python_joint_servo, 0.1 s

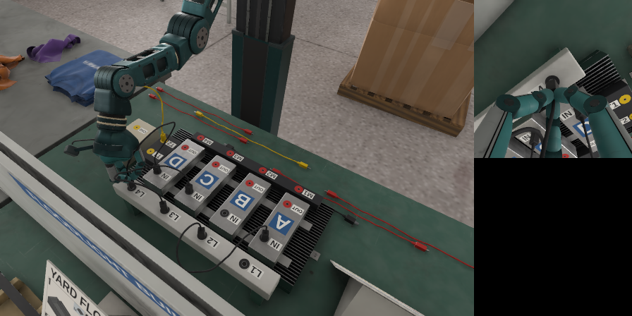R joints -4 44 53 13 -60 160, 669 68 174, -1 1 -100, -93 -37 1, 2, tips 0 -8 152, 8 5 153, -9 5 154. Torso joints 811. Base. Camera 918 547 769, -57 -36 -74, -55 83 3
arm.servo_j([-0.076, 0.775, 0.923, 0.226, -1.042, 2.799])
arm.gripper.move(0.002)
arm.move_thumb(0.000, -0.008, 0.152)
arm.move_index(0.008, 0.005, 0.153)
arm.move_middle(-0.009, 0.005, 0.154)
torso.move(0.811)
base.move(0.000, 0.000, 0.000)

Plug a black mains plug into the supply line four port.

arm.servo_j([-0.076, 0.790, 0.864, 0.230, -0.999, 2.786])
arm.gripper.move(0.027)
arm.move_thumb(0.000, 0.014, 0.138)
arm.move_index(-0.022, -0.013, 0.128)
arm.move_middle(0.023, -0.013, 0.128)
